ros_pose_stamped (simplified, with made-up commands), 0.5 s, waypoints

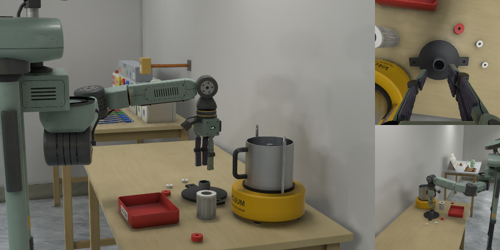R 671 293 117, 0 0 -100, -17 99 0, 47. Base. Camera 153 -1314 557, 27 95 -19, 96 -27 0
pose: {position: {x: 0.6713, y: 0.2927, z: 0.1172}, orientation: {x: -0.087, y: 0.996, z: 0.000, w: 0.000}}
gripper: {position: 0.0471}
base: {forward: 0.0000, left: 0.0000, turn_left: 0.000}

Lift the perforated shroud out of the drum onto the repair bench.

pose: {position: {x: 0.7319, y: 0.2058, z: 0.2498}, orientation: {x: -0.052, y: 0.999, z: -0.001, w: 0.000}}
gripper: {position: 0.0366}
base: {forward: -0.0001, left: 0.0000, turn_left: 0.000}
